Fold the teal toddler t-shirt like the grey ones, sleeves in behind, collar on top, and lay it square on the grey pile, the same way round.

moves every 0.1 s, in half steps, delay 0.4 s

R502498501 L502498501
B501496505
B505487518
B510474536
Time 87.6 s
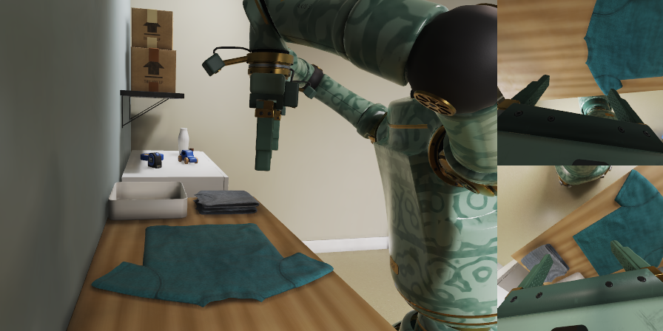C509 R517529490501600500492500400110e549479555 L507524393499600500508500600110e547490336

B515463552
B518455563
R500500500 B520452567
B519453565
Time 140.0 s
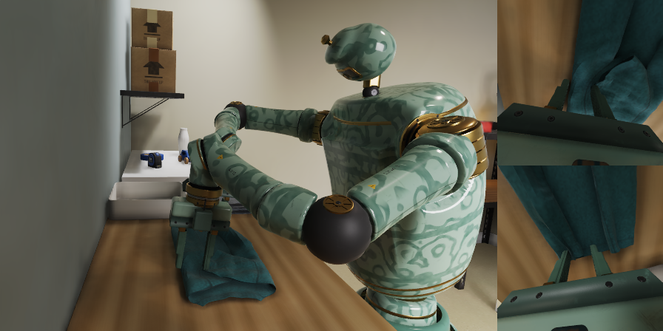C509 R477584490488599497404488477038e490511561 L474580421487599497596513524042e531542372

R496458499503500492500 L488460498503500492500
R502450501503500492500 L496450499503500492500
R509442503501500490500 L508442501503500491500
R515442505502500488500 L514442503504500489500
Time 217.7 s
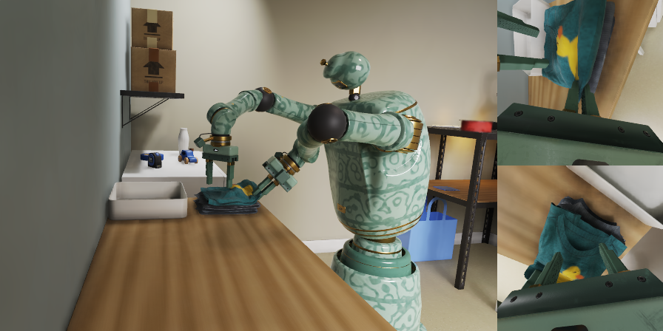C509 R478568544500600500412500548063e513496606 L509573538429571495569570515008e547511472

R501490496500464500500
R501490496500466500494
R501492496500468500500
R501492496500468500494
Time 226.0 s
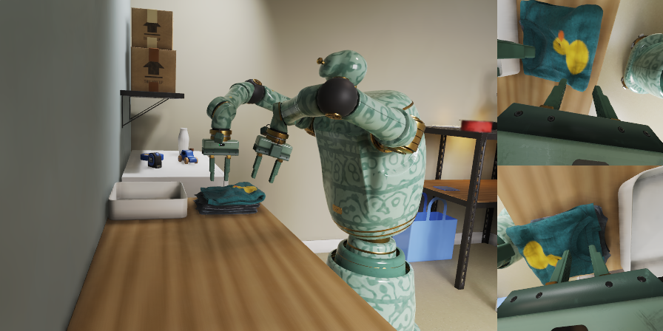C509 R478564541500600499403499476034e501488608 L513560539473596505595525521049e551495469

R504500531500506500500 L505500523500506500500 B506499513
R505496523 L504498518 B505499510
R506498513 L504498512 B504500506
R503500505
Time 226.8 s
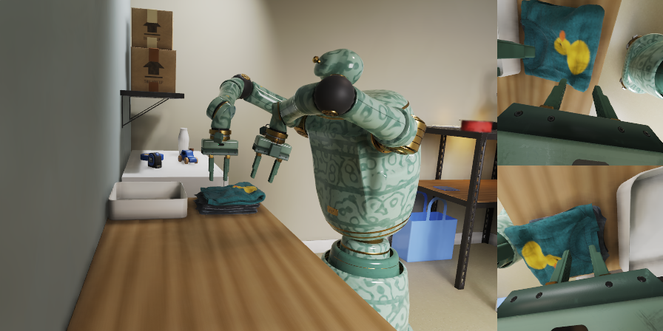C509 R478564541499600499403499476034e492485609 L513560539473596505594525521049e550494469

hold
R498500499501500498497
R494504498502500494497
R491508497503500491500
R489510496502500488500
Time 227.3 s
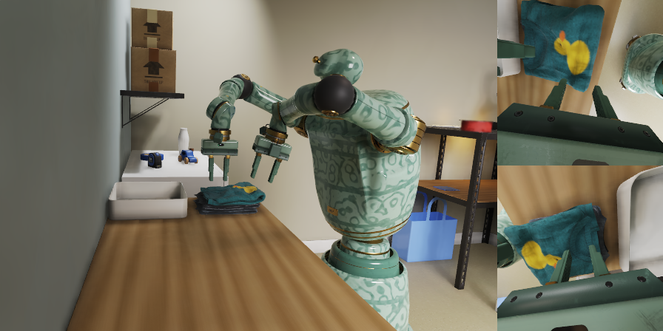C509 R478564541500600499403499476034e492485609 L513560539473596505594525521049e550494469

R489514496504500487500
R491516497504500487500
R491518497504500487500
R492520497503500484500
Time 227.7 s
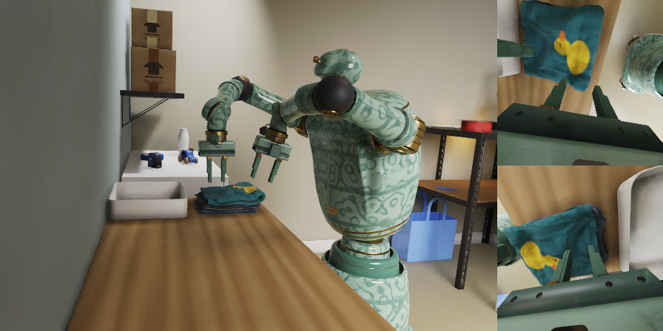C509 R476565541506600501403506476031e491488607 L513560539473596505594525521049e550494469

R494522498505500485500
R496520499504502487500
R498518499503500491500
R498516499501500492500
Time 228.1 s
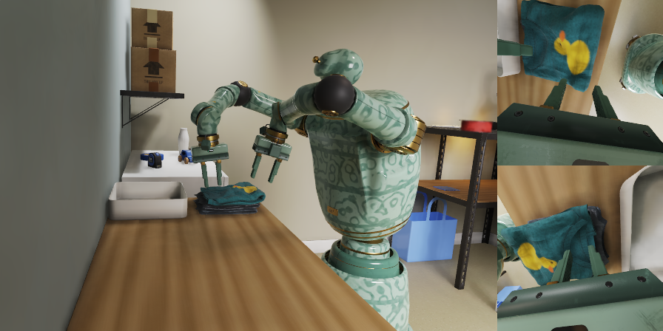C509 R474569540516599504404517476031e490494602 L513560539473596504594525521049e550494469

R498514499
R500512500
hold
hold
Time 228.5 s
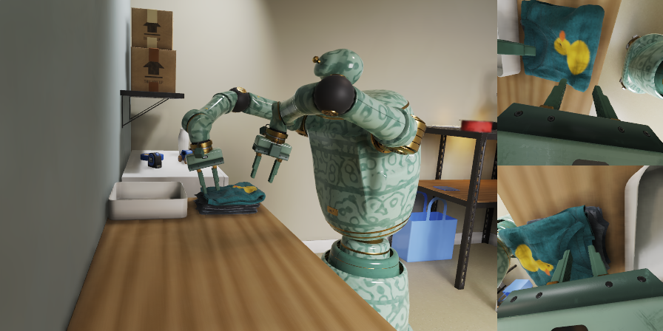C509 R473573540524597506406525477031e490499599 L513560539473596505594525521049e550494469

hold
R501502503
R501506504
R501508504
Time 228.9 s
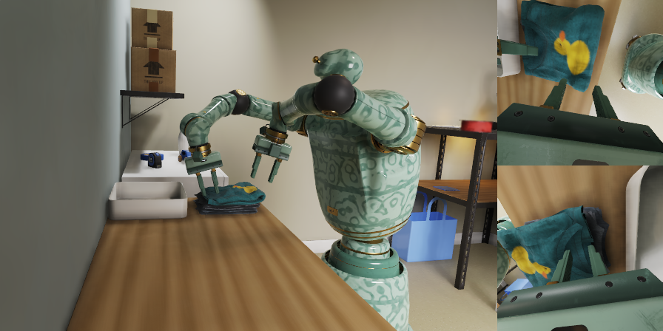C509 R473575540525597506406526477031e489500599 L513560539473596505594525521049e550494469

R501506503501500498495
R504502501501500496500
R506500502503500492490
R506500502503500491500
R508500503503500491495
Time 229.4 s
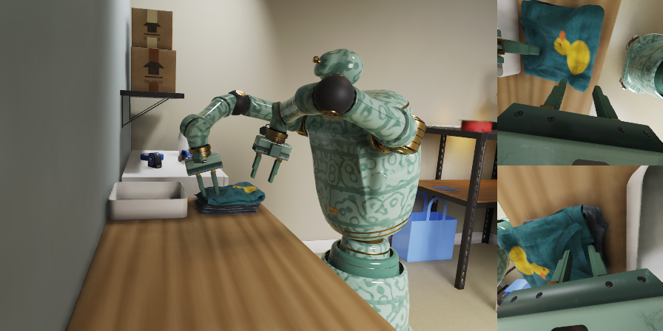C509 R473576540525597506406526477031e489501599 L513560539473596505594525521049e550494469

R508500501503500492500
R508500501503500492495
R508500503503500492500
R506500502502500494497
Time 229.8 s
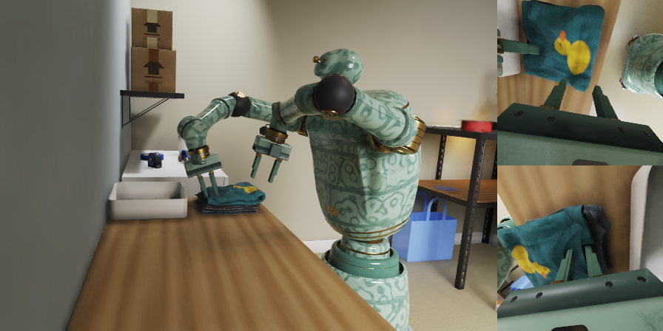C509 R474577541531595508408532477016e489502597 L513560539473596505594525521049e550494469

R506500502
R506500502
hold
hold
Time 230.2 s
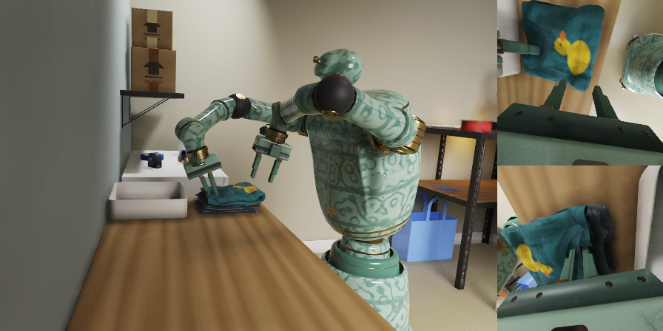C509 R475577541536593509410537478007e490504596 L513560539473596505594525521049e550494469

hold
R502500501500500500495
hold
hold
hold
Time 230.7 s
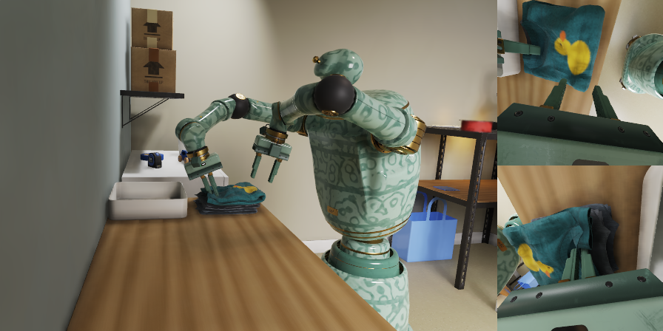C509 R475577541536593509410537478007e489504596 L513560539473596505594525521049e550494469

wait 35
R500498500
R497496501
R496494501
R494492500
R492492499
R490492499
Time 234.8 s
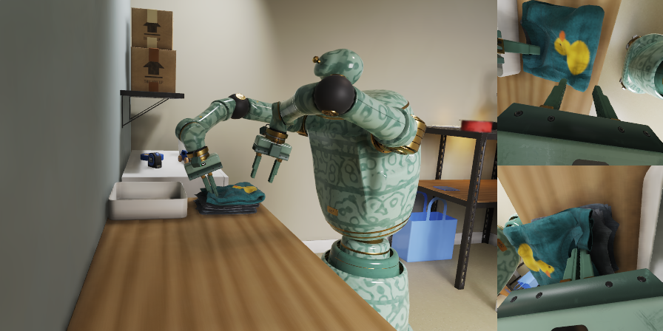C509 R475577541536593509410537478004e489504596 L513560539473596505594525521049e550494469

R489496501
R489498501
R490498499
R490498499
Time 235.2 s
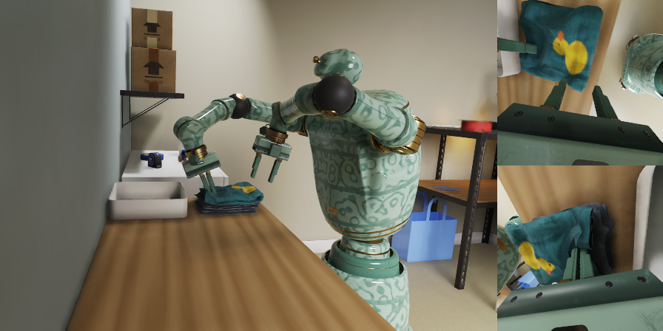C509 R473575541536593509410537478004e490504595 L513560539473596505594525521049e550494469

R490500499
R492498499
R496498501
hold
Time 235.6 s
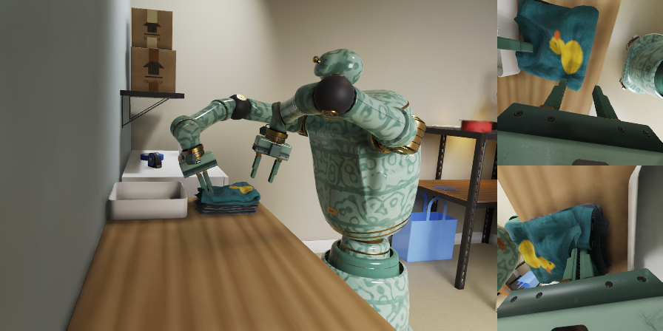C509 R471575541536593509410537478004e490505594 L513560539473596505594525521049e550494469

R500500500
hold
hold
hold
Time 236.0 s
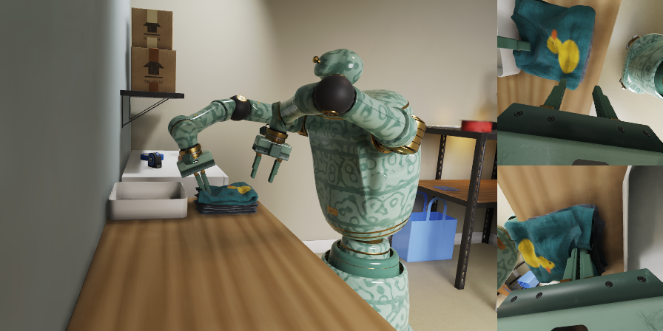C509 R470575541536593509410537478004e490505593 L513560539473596505594525521049e550494469

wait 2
R500502500
R500506500500500500510
R502508501500500500505
R502506501500500500497
R498502499500500500506
R496500499500500500512
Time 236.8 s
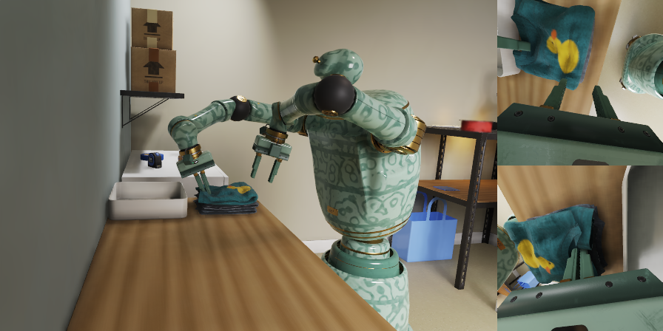C509 R470576541536593509410537478014e491506592 L513560539473596505594525521049e550494469

R494498498499500504500
R494498500497500508506
R494496500497500509500
R494496498497500509506
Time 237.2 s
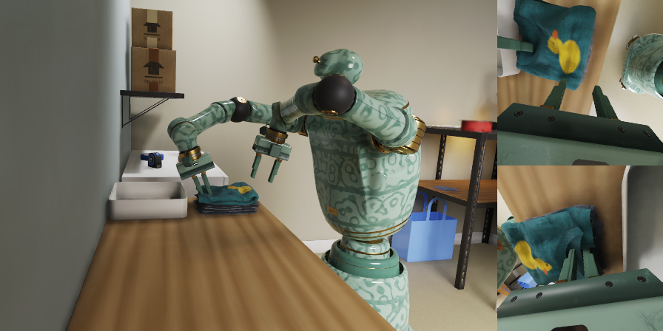C509 R469577540536593509410537478019e491507592 L513560539473596505594525521049e550494469

R494498498496500511500
R494498500497500516500
R496496501495500522500
R500494500492500529495
